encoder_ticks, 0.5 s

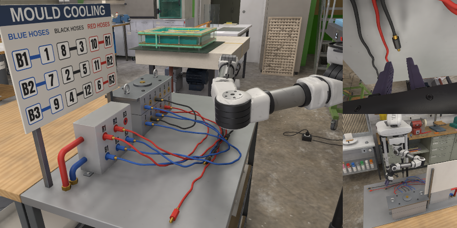R joints -42 82 85 125 -83 -69 -6, 638 -242 76, 12 -48 -87, 97 23 1, 26. Torso joints 586. Base. Camera 424 891 489, 35 -85 -38, -93 -38 -2
1567,2986,3020,3471,1102,1268,1982,26,586,0,0,2048

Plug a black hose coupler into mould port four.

1565,2974,3043,3466,1113,1281,2007,26,588,0,0,2048
